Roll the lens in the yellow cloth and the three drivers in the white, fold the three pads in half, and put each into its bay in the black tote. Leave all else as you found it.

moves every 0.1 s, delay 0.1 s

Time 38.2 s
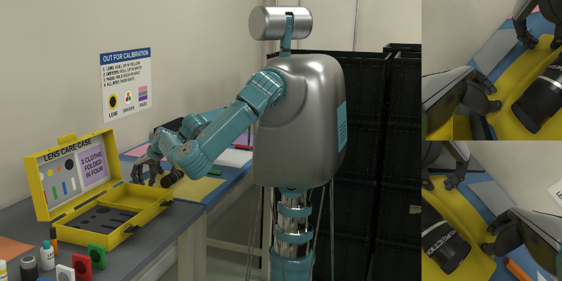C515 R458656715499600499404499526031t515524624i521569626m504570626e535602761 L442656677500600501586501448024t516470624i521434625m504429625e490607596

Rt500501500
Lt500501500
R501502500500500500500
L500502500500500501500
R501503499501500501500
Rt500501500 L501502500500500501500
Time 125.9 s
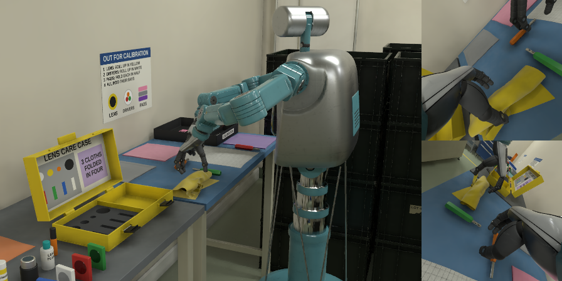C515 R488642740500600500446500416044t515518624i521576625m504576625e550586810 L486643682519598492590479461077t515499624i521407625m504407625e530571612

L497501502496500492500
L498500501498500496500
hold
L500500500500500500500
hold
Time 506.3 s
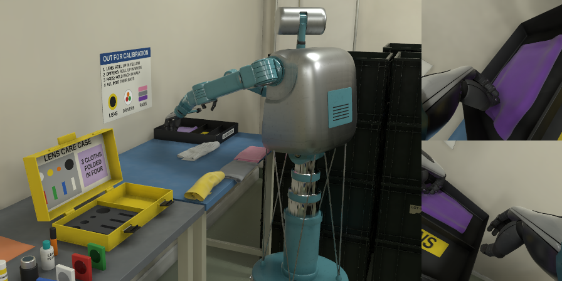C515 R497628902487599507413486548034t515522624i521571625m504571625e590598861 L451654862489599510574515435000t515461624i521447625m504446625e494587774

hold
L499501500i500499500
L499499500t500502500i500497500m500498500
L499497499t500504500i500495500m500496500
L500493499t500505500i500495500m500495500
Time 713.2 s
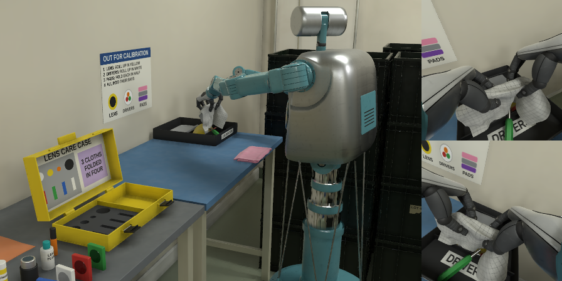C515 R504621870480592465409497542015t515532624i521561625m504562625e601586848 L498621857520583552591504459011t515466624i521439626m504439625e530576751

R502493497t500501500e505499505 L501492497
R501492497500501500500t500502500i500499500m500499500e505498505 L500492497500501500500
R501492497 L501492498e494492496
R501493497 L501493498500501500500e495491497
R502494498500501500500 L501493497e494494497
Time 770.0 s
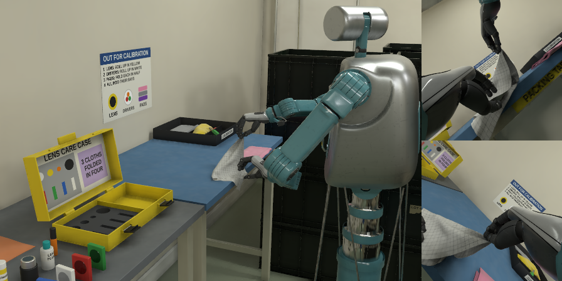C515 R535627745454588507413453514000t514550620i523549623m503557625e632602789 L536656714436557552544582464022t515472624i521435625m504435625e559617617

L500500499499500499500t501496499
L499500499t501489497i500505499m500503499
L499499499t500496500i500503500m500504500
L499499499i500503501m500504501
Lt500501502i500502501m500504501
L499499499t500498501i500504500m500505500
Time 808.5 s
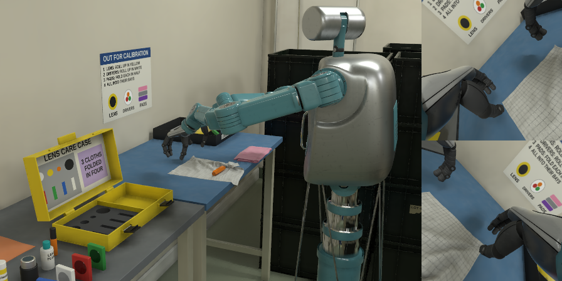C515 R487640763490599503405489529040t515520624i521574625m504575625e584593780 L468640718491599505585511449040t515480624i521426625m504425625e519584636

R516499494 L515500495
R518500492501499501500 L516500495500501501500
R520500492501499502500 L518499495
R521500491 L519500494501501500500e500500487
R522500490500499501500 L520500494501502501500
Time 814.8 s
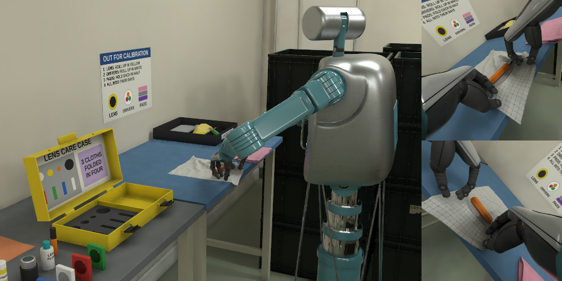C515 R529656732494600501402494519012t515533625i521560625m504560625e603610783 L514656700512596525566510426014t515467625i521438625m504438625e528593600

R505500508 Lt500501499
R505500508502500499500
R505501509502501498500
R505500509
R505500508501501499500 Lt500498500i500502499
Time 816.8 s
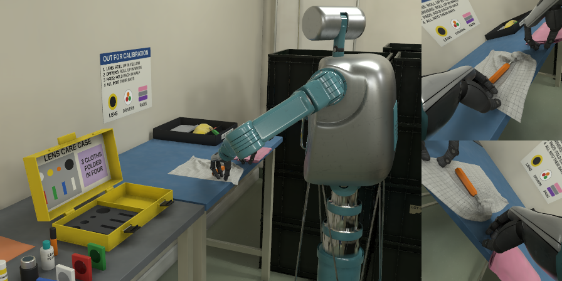C515 R541656750500599510403498525012t515533625i521560625m504560625e614605793 L514656700512596525566511426013t515467624i521439625m504439625e528593600

R503500504500501499500 Lm501499501
R502500502 Lt500504501
R500498501500500500500 Lt500505501m501499500
R498496501500500501500t500499500i500501500m500501500
R495494501499500503500 Lm500499500
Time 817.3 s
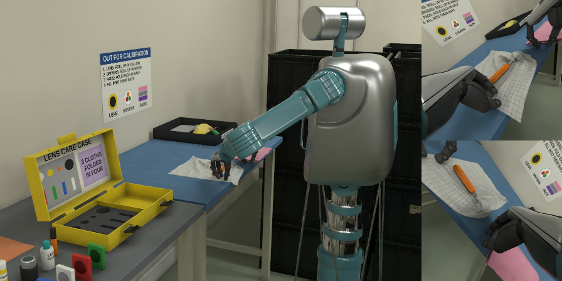C515 R542655751501599510403498526012t515533625i521560625m504560625e615605795 L514656700512596525566511426014t515467625i521439625m505438626e528593600

R493491502499500503500t500498500i500501500m500502500 Lm499500500
R492488502498500504500i500501500 Lt500505500
R491487502498500504500t500498500i500502500m500502500
R491487502498500504500 Lm500501500
R491487502498500504500i500502500m500502500
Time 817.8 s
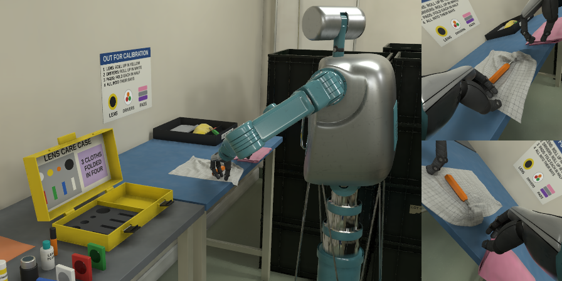C515 R538650752494600508404492526017t515531625i521563625m504563625e615603796 L514656700512596525566511426016t515469624i521439625m504438626e528593600

R492487502498499504500t500499500m500501500 Lt499502501
R492488501498499504500m500501500
R493490501498500504500 Lt499501501m500501499
R495493501
R497497501 Lt499501500
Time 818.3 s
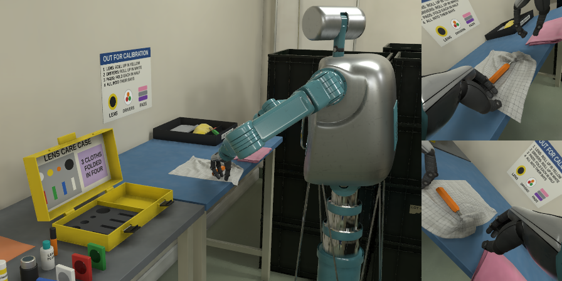C515 R533644753487599504404487526019t515530625i521564625m504564625e615602797 L514656700512596525566510426015t515469625i521439625m504439625e528593600

Lm500499500
R500500500 Lt500501500
hold
R500500500t500497500i500502500m500502500 L500501500i500499500m500499500
R498500499498500501500 L500498501500499500500
R496501498497500501500 L500494501500498500500t500503500i500498500m500498500
R495501498496500500500t500496500i500504500m500504500 L499490502500497500500t500502500
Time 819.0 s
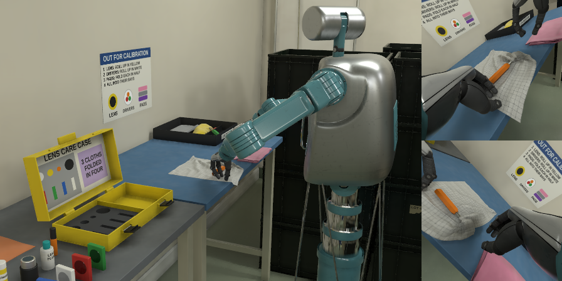C515 R532643753486599503404486526023t515528625i521565625m504566625e615601797 L514655700513596525567510426016t515469624i521438625m504438625e528593600

R495501497495501500500t500498500i500502500m500502500 L499489502500496499500t500502500i500497500m500497500e497495501
R494501497494501500500t500494500i500507500m500506500 L499489503500496499500
R494502496493500500500t501499500i500502500m500502500 L499489503500495499500t500502500i500497500m500497500
R493502497494500500500t501494500i500506500m500506500 L500491503500495499500
R493502496494501500500t500498500i500501500m500501500e497499500 L500493504500495499500t500502500i500498500m500498500
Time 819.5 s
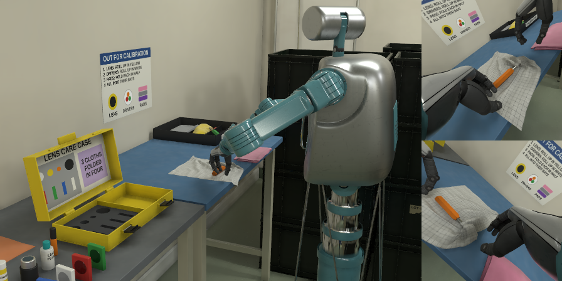C515 R530644751486599493405489528033t515523625i521571625m504571625e615602797 L514650701512596526572509431022t515472624i521435625m504434625e527591600

R493502496493501500500t500493500i500506500m500506500 L498496505500495499500t500502500i500498500m500498500
R493502496493501501500t500498500i500501500m500501500 L498497506500495499500t500502500i500498500
R493502496494501501500t500494500i500506500m500506500 L498498508500495499500t500503500i500497500m500497500
R494503496495501500500t500499500i500501500m500501500 L497498510500494498500i500498500
R494503497495501500500t500493500i500506500m500507500 L496498512500494498500t500503500i500497500m500497500
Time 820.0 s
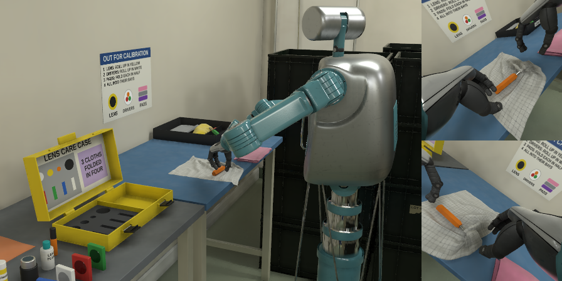C515 R526645748486597482405492531043t515518625i521576625m504576625e613602796 L513647704512596527578508439028t515475624i521431626m504431625e526593604

R494504497495501501500t500498500i500501500m500501500 L496498513500494498500
R495504497496500501500t500493500i500506500m500506500 L497498513500494499500t501503500i500497500m500497500
R496503497496500500500t500499500i500502500m500501500 L497499512500494499500
R497503498t500494500i500507500m500507500 L497500511500495499500t500503500i500498500m500498500
R498504498t500498500i500502500m500502500 L497500510500496499500
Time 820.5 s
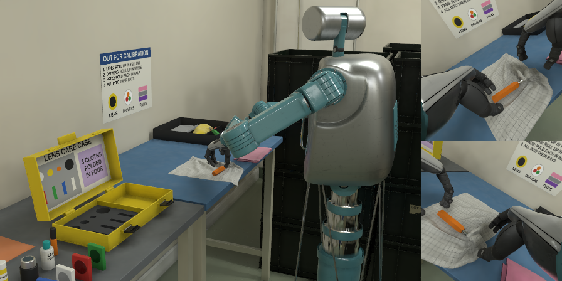C515 R523646746485595474406494532056t515511625i521582625m504582625e613604794 L511647711512595528585505448036t515478624i521427626m504427625e525595611

R499505498499500500500t500493500i500507500m500507500 L498499509500496499500t500502500i500499500m500499500
R500505499t500497500i500502500m500503500 L499499507500497499500
R500506499t500494500i500505500m500506500 L499501505
R499507499m500503500 L500504503500499500500
R499508498i500503500m500503500 L500506503
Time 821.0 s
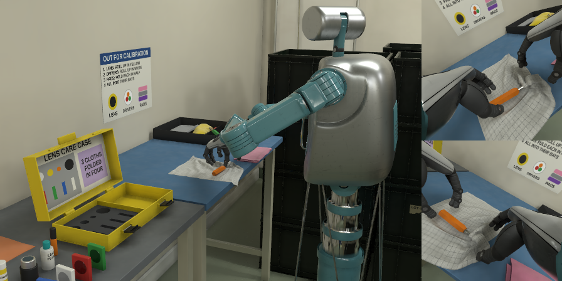C515 R522649745485595472406495532068t515505625i521588626m504589626e613605793 L510646715512595529588503453040t515481624i521426626m504426625e525597616

R500508499 L501508503500499500500
R500508499 L501510503
R500508499 L500511502500499500500e501503503
R499508499 L500511501e501502502
R499507500 L500509501
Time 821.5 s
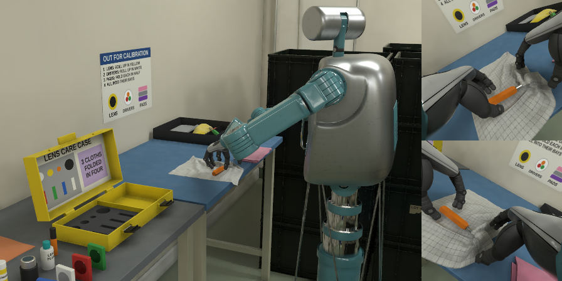C515 R522653745485595472406495532074t515502625i522591626m504591625e613607792 L511651717511595529589503454040t515481624i521426626m504426625e526599618

R500506500 L500508501
R501504500 L500506501
R500502500
L500501500
hold
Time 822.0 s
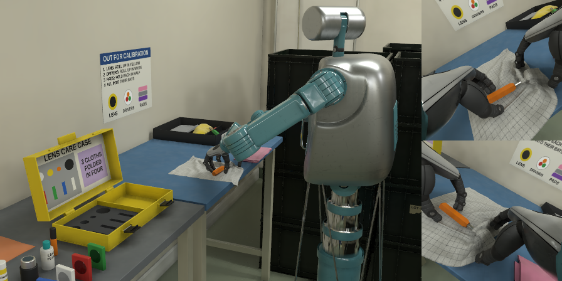C515 R522656745485595472406495532074t515502625i522591626m504591625e613608791 L511655717511595529589503455040t515481624i521426626m504426625e527600619

Rt500499499
Lt500497500i500503500m500502500
Lt500491500i500509500m500508500
Lt500488500i500513500m500512500
Lt500488500i500512500m500512500
Rt501500500 Lt500496500i500507500m500505500
Lt500501500i500502500m500500499
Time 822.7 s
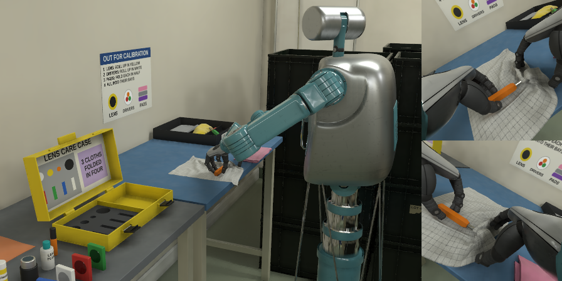C515 R522656745485595472406495532075t515502624i522591626m504591625e613608791 L510655717511595529589503455019t515470625i521437626m504436625e527600619

Lt501494498i499505498m500501499
hold
Rm501501500 Lt500492498i500506498m500503500
Rt500500501
hold
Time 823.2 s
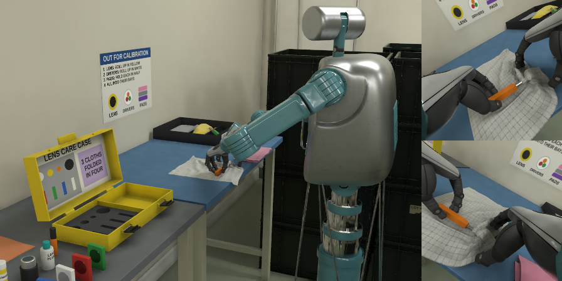C515 R522656745485595472406495532075t515502624i522591626m504592625e613608791 L510655717511595529589503455017t515470624i521439626m504437625e527600619

hold
Rm499500500 Lm500503499
hold
Rt500504500i499497500m499498500
Rt500506500i499496500
Ri500496500m500498500 L500500499i499504499
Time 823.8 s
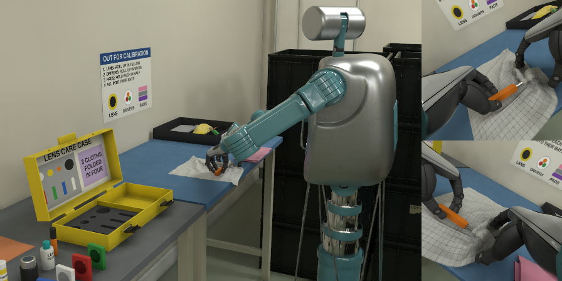C515 R522656745486595472406495532073t515502625i521590626m504591625e613608791 L511655717511595529589503455016t515470624i522440625m504438625e527600619

Rm500498500 L499500498
Rt500503500m500498500 L498500496
L497499496
Rt500501500 L497499495
L497499495
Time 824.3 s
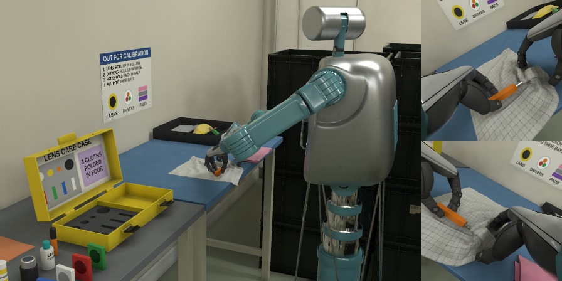C515 R522656745485595472406495532068t516505625i521587626m504589625e613608791 L510654716511595529589503455016t515470624i521440626m504438625e527600618

L497499494i500505499m500503499
Rt499500500 L497499494
L497499494
L497499494m500503499
L497499494t500493499
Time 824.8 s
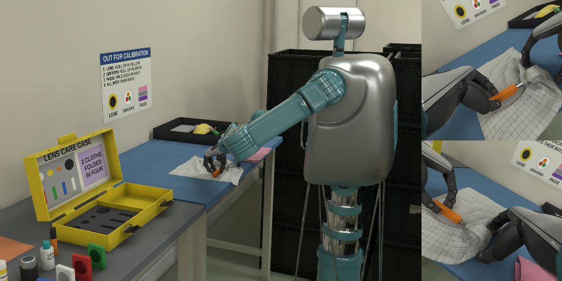C515 R522656745485595472406495532068t516505625i521587626m504589625e613608791 L508654713511595529589503455013t515469624i521441626m504439625e527599615

Ri500501500 L497499494
L497499494m501503499
L497499495i500505499
L497499496m500504499
L498499496
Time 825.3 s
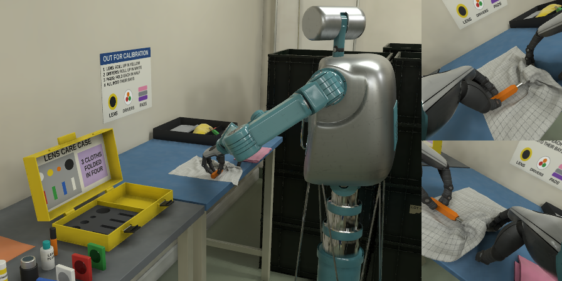C515 R522656745485595472406495532069t516505625i521587626m504589625e613608791 L507653710511595529589503455011t515467624i521442626m505440625e527598612

L498499497
L499500498t499496499i500502499m500501499
L499500499t499497499
Lt500498500i500501500
Lm500500501
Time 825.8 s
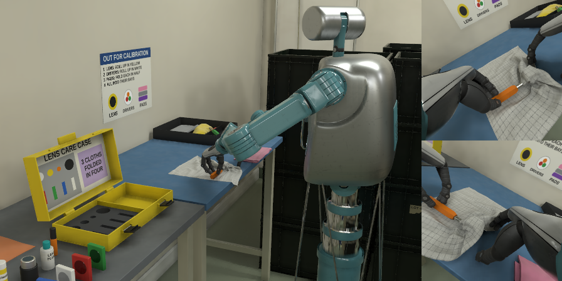C515 R522656745485595472406495532069t516505625i521587626m504589625e613608791 L506653708511595529589503455010t515467624i521443625m504441624e527598611

hold
Lt500499499
Li500501499
Lt500499500
R501498500501499501500t500499500i500501500 L500500500500499500500i500501500
R501495501502499501500i500502500m500501500 L501500500t500502501i500498501m500498500
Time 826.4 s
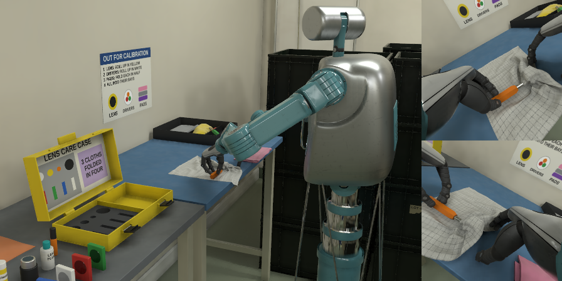C515 R522656745485595472406495532069t516505625i521587626m504589625e613608791 L506653708511595529589503455011t515468624i521443625m504441625e527597611

R501491502502498502500t500499500i500502500 L501500500499499500500t500503500i500497500m500497500
R501489503503496502500i500501500m501500500 L501500500498499500500t500501500i500499500m500499500
R502489503503495502500t500503500i500497500m500498500 L501500501i500499500
R502490502503495503500t500501500i500498500m500498500 L501500501499499500500t500502500i500496500m500498500
R502492501504494503500t500502500m500499500 L501500501498499500500t500507500i500490500m500492500
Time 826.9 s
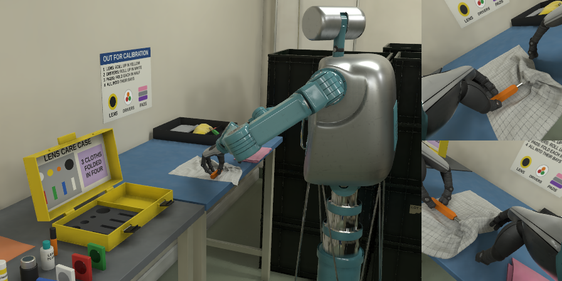C515 R523651746484596476404491527070t515504625i521589626m504589625e614605794 L506653708511596527590502456014t515469625i522441626m504439625e527598611

R502494500504493503500t500507500i500496500m500497500 Lt500501500i500497500m500498500
R501496500504493503500t500499500i500501500m500499500 L501500501499499501500t500504500i500495500m500495500
R501497500504492504500t500505500i500496500m500497500e503493506 L501500501499499501500t500501500i500499500m500498500
R501498499504490506500t499500500i500498500 L501501502498499501500t500506500i500493500m500493500
R502499499504489507500t500503500 L501502502
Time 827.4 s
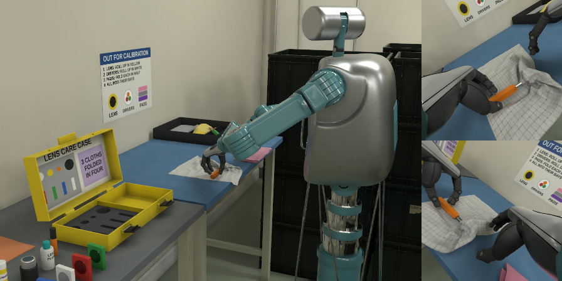C515 R523648746481596481402483514064t515508625i521586626m504586625e615603796 L507653709510596525591502458026t515474625i522433626m504433625e527598613

R502499500504487507500t500512499i500492499m500495499 L501502502498500501500
R502499499503486508500t500503500i500496500m500495500 L501502502498500501500t500500499i500500499m500501500
R502499499503486508500t500499500i500499500m500499500 L501502502498499501500t500501500i500500499m501500500
R502500499503486509500t500503500i500497500m500497500 L501503502498499500500e498498505
R502500500502486509500t500502500i500498500 L501503501t500501500m500499500
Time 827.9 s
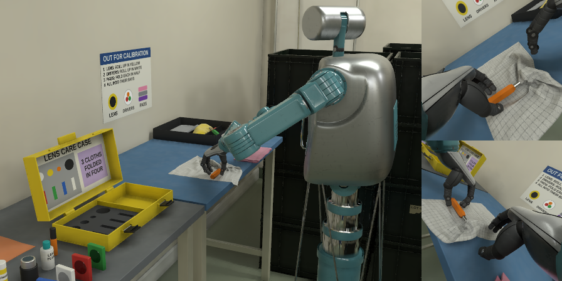C515 R524648746472594482406469489051t515514625i521580625m504581625e619599800 L507654710508597522591502459034t515478624i522429625m504429626e527599616

R502499500501486509500m500498500 L501502501499500501500
R502499500501486509500t500511498i500492499m500495499 L501502501499500501500
R501501500500487508500t500503500i500497500m500496500 L501502501
R501501500499489507500t500504500i500497500m500498500
R501500499499491506500t500498501i500501501m500499501
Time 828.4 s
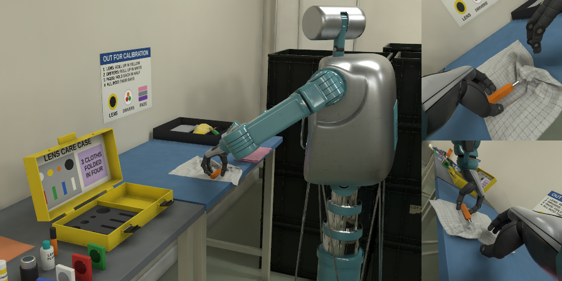C515 R525647745462589476418455464037t515522624i521573625m504576625e621594803 L508655710507598520591502459036t515479624i522428625m504428626e526599617

R501501499499492506500t500501500i500499500 L500501500
R500502500498492505500t500499500i500499500m500498500 Lt500499500i500499501m500501500
R500503499498492505500i500499500 Li500500501
R500504498498492505500m500498500 Lt500498500i499502500m500502500
R500505498498492505500 Lt501496499
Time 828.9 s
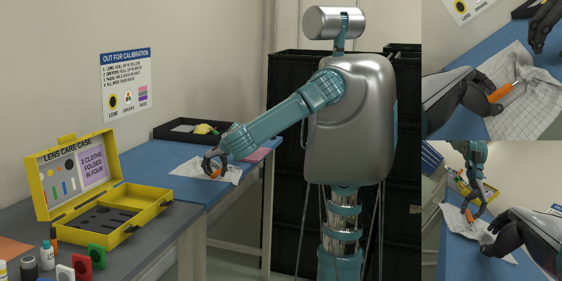C515 R525648745456584467430445454038t515521624i521573625m504574625e618591804 L508656710507598520591502459035t515478624i522427626m504428626e526599617

R499506498498493504500m499500500 Lt501491499i500505499m500504499
R499506498498494504500t500501500m500499500 Lt501488498i500507499m500504499
R499506497498494504500 Lt501487497i500508498m500505498
R499505498499495503500 Lt501486496i500510498m500506499
R499504497499496502500 Lt501486495i500510497m500506498
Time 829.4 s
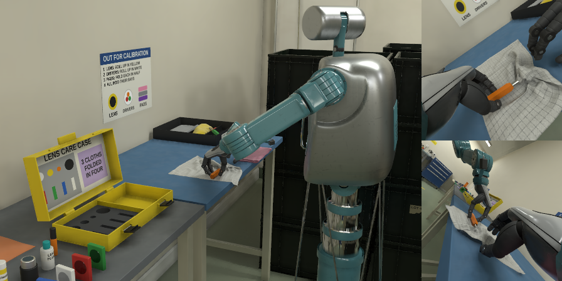C515 R524651743454578458442438448037t515521624i521572626m504573625e614591803 L508656710507598520591502459020t516468623i521434625m504433624e526599617

R499504497499497501500
R499503497499499501500 Lt501484495i499512497m500507498
R498501496
R498500495 Lt502483494
R497500495 Lt502481494i499513496m501508498
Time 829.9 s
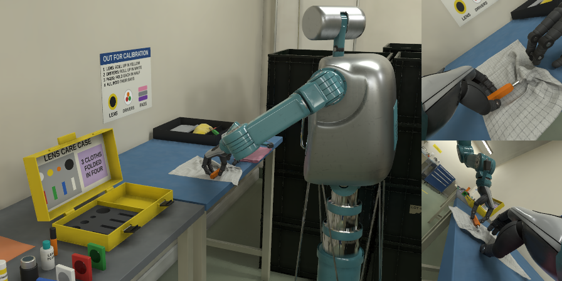C515 R524652741454577455446436446037t515521624i521572626m504572625e611592801 L508656710507598520591502459017t516467623i521436625m504435625e526599617

R496500494
R495500494
R495500494
R495500494
R495500494
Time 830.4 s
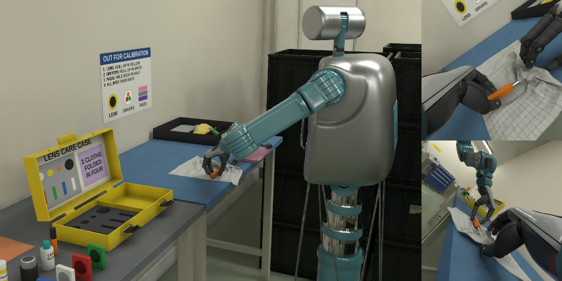C515 R521652738454577455446436446037t515521624i521572626m504572625e609594799 L508655710507598520591502459017t516467623i521436625m504435625e526599617

R495500494 Lt502479492i500514495
R495500494
R496500494
R497500495 Lt502478492m500508497
R497500497 Lt502476490i499516495m500509496
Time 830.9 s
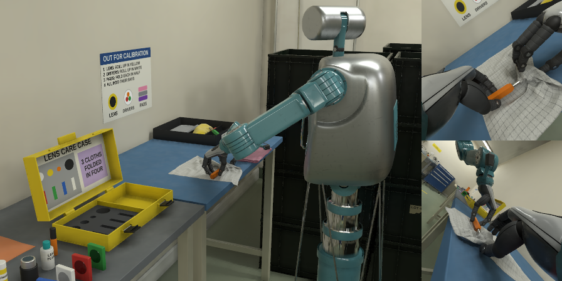C515 R519652735454577455445436446037t515521624i521572626m504572625e607595798 L508655710507598520591502459016t516467623i521436625m504435625e526599617

R497500498 Lt503475490
Li499517494m500510496
hold
R500500500
Li499515495
Rt500502500i500498500m500498500 Lt502476491m501509497
Rt500504499i500497499
R501501500t500509498i500494499m500497499
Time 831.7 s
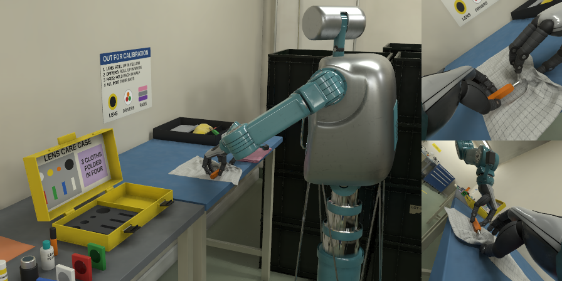C515 R518652734454577455446436446035t515522624i521572625m504571625e606595797 L508655710507598520591502459016t516467624i522436625m504435625e526599617

R501502501t501515497i500490498m500495499 Lt502478491
R501502501501499499500t502519495i499488497m500493498 Li499514495
Rt502520494i499486496m500492498 Lt502478492
R500501500t501516494i499489497m500492498
R501502501i500492498m500494499
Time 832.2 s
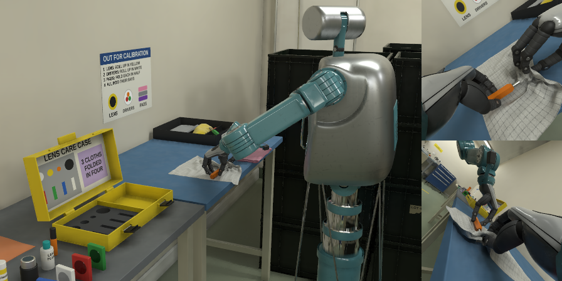C515 R518653734455577455446437445002t517543619i520557622m504562623e606594797 L508655710507598520591502459016t516467624i521436625m504435625e526599617

R501502501t501510496i500491497m500495499
R501502501501500499500t501511496i500490497m500496500
R501502500t501512495i500488496m500496499
R501501501t501513495i500487496
R501502501t501514494i499486495m500496499
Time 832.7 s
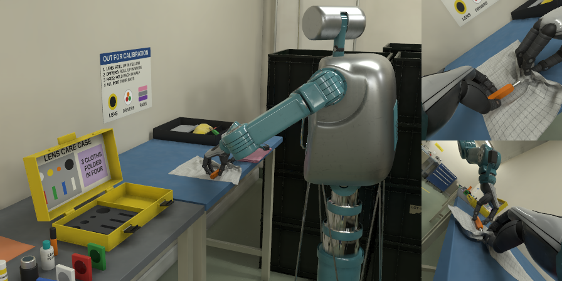C515 R519654734456578456445438444000t517544620i521558624m504555622e606594797 L508655710507598520591502459016t516467624i521436625m504435625e526599617

R501502501t501515494i499485495 Lt503479492i499513496
Rt501516493
R501501500501500499500i499484494m500497499
Rt502517492i498483493m500496499
hold
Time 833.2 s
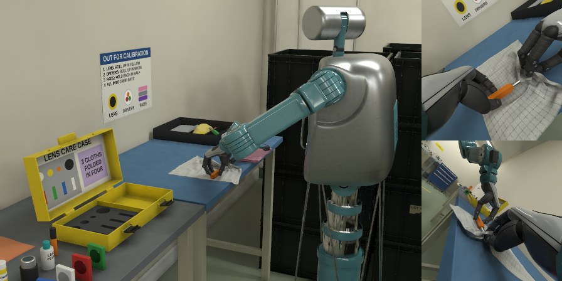C515 R519655735457579457444439444000t516545620i522557625m504553622e606594797 L508655710507598520591502459016t516467624i521436625m504436625e526599617

R500500501
Ri497483493
hold
Rt502518492m501496499
hold
Ri498482492
Rm500495498
Rt502519492i497481492
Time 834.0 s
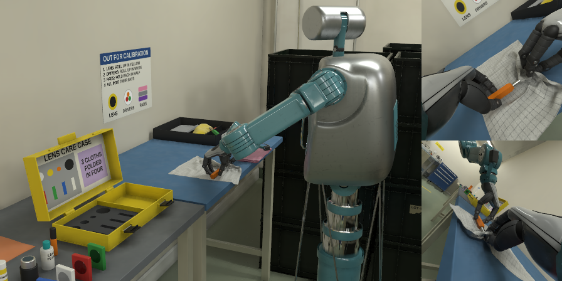C515 R520655735457579457444439444000t516545621i523557625m504552623e606594797 L508655710507598520591502459016t516467624i521436625m504436625e526599617

hold
Rt502519491
Ri498480492m501494498
Ri499479491m501494497
hold
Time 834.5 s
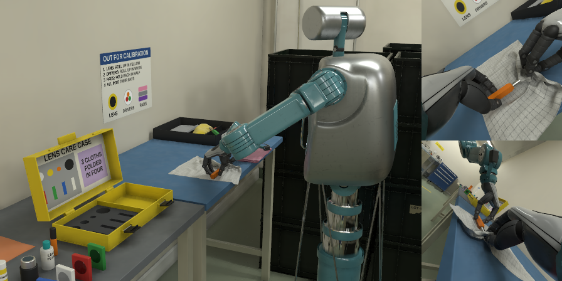C515 R519655735457579457444439444000t514546621i520558626m504552624e606594797 L508655710507598520591502459016t516467624i521436625m504436625e526599617

Rt504520490
hold
R501500501
R501500502
R501500503
R501500504
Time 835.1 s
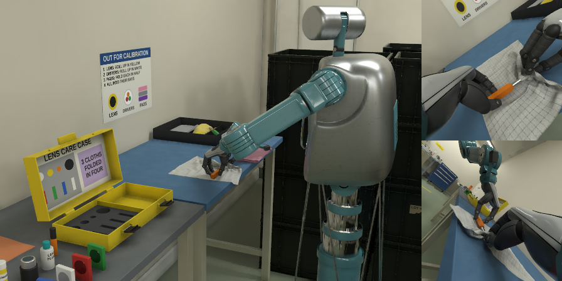C515 R520655735457579457444439444000t515545622i516558626m504552624e606594798 L508655710507598520591502459016t517467624i521436625m504436625e526599617

R502499504
R502499504
R502499504
R502499504 Lt501479492i499513496m500508497
R502499504
